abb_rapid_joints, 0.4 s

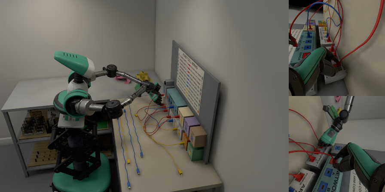R joints 111 41 -90 86 98 -41 -60, 678 -78 201, 71 -1 -70, 1 100 0, 3, tips 13 34 125, 16 58 126, 7 45 63, -10 43 56, -22 42 51. L joints 102 28 -104 71 107 -23 -73, 718 37 42, 70 0 -71, 1 100 0, 1, tips 16 -36 124, 16 -59 125, 7 -45 63, -10 -43 56, -22 -41 51. Torso joints 190. Base. Camera 242 -1660 1091, 17 86 -48, 98 -20 -1
T_ROB_R: MoveAbsJ [111.2,41.2,-90.2,86.0,98.2,-41.1,-60.3], vmax, fine, tool0;
T_ROB_R: g_MoveTo 2.8;
T_ROB_R: Set_thumb [13.0,33.6,125.0];
T_ROB_R: Set_index [15.7,57.7,126.3];
T_ROB_R: Set_middle [6.6,45.1,62.6];
T_ROB_R: Set_ring [-9.8,43.0,55.9];
T_ROB_R: Set_little [-21.8,42.1,51.0];
T_ROB_L: MoveAbsJ [102.1,28.3,-104.1,70.9,107.4,-22.9,-72.9], vmax, fine, tool0;
T_ROB_L: g_MoveTo 0.8;
T_ROB_L: Set_thumb [15.5,-36.1,123.7];
T_ROB_L: Set_index [15.8,-59.1,125.1];
T_ROB_L: Set_middle [6.7,-44.5,63.0];
T_ROB_L: Set_ring [-10.5,-43.2,56.2];
T_ROB_L: Set_little [-22.0,-41.4,50.8];
Set_torso [190.0];
Set_base [0.0,0.0,0.0];

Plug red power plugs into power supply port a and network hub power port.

T_ROB_R: MoveAbsJ [111.0,40.8,-90.1,85.3,98.4,-41.1,-60.7], vmax, fine, tool0;
T_ROB_R: g_MoveTo 0.0;
T_ROB_R: Set_thumb [16.5,52.8,119.0];
T_ROB_R: Set_index [18.7,38.9,119.3];
T_ROB_R: Set_middle [6.6,45.1,62.4];
T_ROB_R: Set_ring [-9.9,43.2,55.7];
T_ROB_R: Set_little [-21.2,41.3,51.6];
T_ROB_L: MoveAbsJ [99.9,26.8,-101.4,66.4,109.4,-24.6,-77.5], vmax, fine, tool0;
T_ROB_L: g_MoveTo 0.0;
T_ROB_L: Set_thumb [19.6,-69.1,106.9];
T_ROB_L: Set_index [22.9,-26.1,107.2];
T_ROB_L: Set_middle [6.7,-44.6,62.9];
T_ROB_L: Set_ring [-10.7,-42.9,56.3];
T_ROB_L: Set_little [-21.6,-41.4,50.7];
Set_base [-0.1,0.0,0.0];
